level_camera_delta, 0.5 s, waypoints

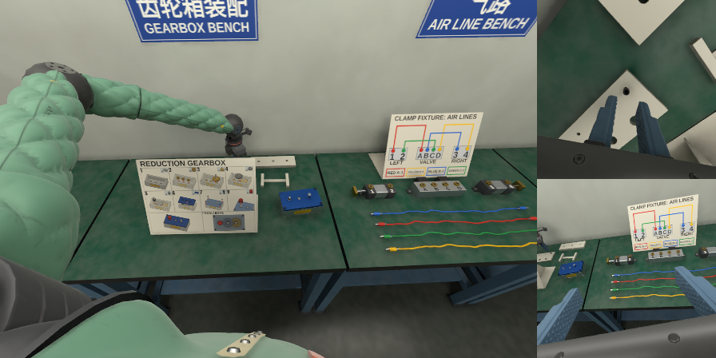R 658 219 107, -17 50 85, 98 -1 20, 110. L -146 697 747, 0 100 0, 57 0 -82, 24. Base. Head 16 47. Camera 1592, 0 74 68, 100 0 0

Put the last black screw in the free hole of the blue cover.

R501500500500500500500 L501547500500500500500 B500500500 E500500
